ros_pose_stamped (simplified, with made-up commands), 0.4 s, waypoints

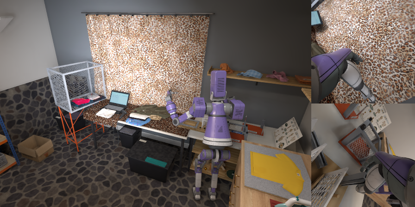R 320 -79 116, -33 14 -93, -39 -92 0, 40, tips 15 19 125, 24 74 125, 6 74 125, -10 40 66. L 560 412 458, 67 -74 -2, -74 -67 0, 96, tips 15 12 123, 21 -106 124, 4 -106 125, -13 -107 122. Base. Camera -1641 557 1340, 90 4 -43, 4 -100 1
right_pose: {position: {x: 0.3199, y: -0.0789, z: 0.1156}, orientation: {x: -0.963, y: 0.198, z: 0.178, w: 0.035}}
right_gripper: {position: 0.0401}
right_thumb: {thumb_x: 0.0146, thumb_y: 0.0189, thumb_z: 0.1245}
right_index: {index_x: 0.0239, index_y: 0.0738, index_z: 0.1251}
right_middle: {middle_x: 0.0063, middle_y: 0.0743, middle_z: 0.1252}
right_ring: {ring_x: -0.0100, ring_y: 0.0398, ring_z: 0.0663}
left_pose: {position: {x: 0.5597, y: 0.4117, z: 0.4580}, orientation: {x: 0.652, y: -0.290, z: 0.640, w: 0.286}}
left_gripper: {position: 0.0960}
left_thumb: {thumb_x: 0.0150, thumb_y: 0.0120, thumb_z: 0.1231}
left_index: {index_x: 0.0211, index_y: -0.1057, index_z: 0.1242}
left_middle: {middle_x: 0.0040, middle_y: -0.1062, middle_z: 0.1253}
left_ring: {ring_x: -0.0125, ring_y: -0.1069, ring_z: 0.1215}
base: {forward: 0.0000, left: 0.0000, turn_left: 0.000}

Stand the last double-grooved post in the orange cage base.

right_pose: {position: {x: 0.3198, y: -0.0791, z: 0.1154}, orientation: {x: -0.963, y: 0.198, z: 0.177, w: 0.036}}
right_gripper: {position: 0.0298}
right_thumb: {thumb_x: 0.0146, thumb_y: 0.0249, thumb_z: 0.1245}
right_index: {index_x: 0.0239, index_y: 0.0698, index_z: 0.1250}
right_middle: {middle_x: 0.0063, middle_y: 0.0689, middle_z: 0.1252}
right_ring: {ring_x: -0.0100, ring_y: 0.0398, ring_z: 0.0655}
left_pose: {position: {x: 0.5596, y: 0.4117, z: 0.4579}, orientation: {x: 0.651, y: -0.289, z: 0.640, w: 0.286}}
